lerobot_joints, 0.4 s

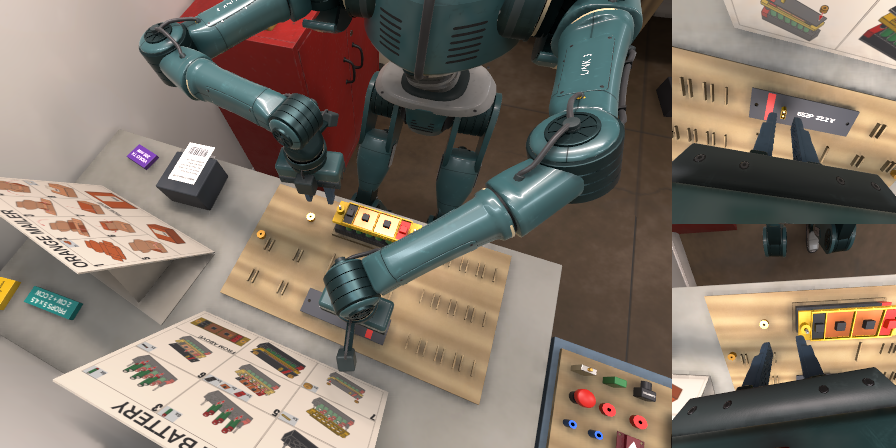R joints 87 40 -88 117 -92 91 -112, 386 -121 138, 0 1 -100, -16 99 1, 34. L joints 94 3 -117 54 -70 71 46, 571 28 71, 0 0 -100, -1 -100 0, 22. Torso joints 398. Base. Camera 663 97 701, -37 -26 -89, -38 92 -11
{"right_j1.pos": 86.8, "right_j2.pos": 39.6, "right_j3.pos": -87.7, "right_j4.pos": 117.2, "right_j5.pos": -92.0, "right_j6.pos": 90.9, "right_j7.pos": -111.9, "right_grip.pos": 31, "left_j1.pos": 94.4, "left_j2.pos": 2.5, "left_j3.pos": -117.0, "left_j4.pos": 53.7, "left_j5.pos": -69.8, "left_j6.pos": 71.4, "left_j7.pos": 46.1, "left_grip.pos": 20, "t1.pos": 397.7, "forward.pos": 0.0, "left.pos": 0.0, "turn_left.pos": 0.0}

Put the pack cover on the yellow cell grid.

{"right_j1.pos": 86.6, "right_j2.pos": 49.9, "right_j3.pos": -86.8, "right_j4.pos": 119.3, "right_j5.pos": -91.2, "right_j6.pos": 91.4, "right_j7.pos": -124.7, "right_grip.pos": 31, "left_j1.pos": 94.3, "left_j2.pos": 2.6, "left_j3.pos": -117.0, "left_j4.pos": 53.6, "left_j5.pos": -69.9, "left_j6.pos": 71.1, "left_j7.pos": 46.0, "left_grip.pos": 20, "t1.pos": 397.7, "forward.pos": -0.2, "left.pos": 0.0, "turn_left.pos": 0.0}
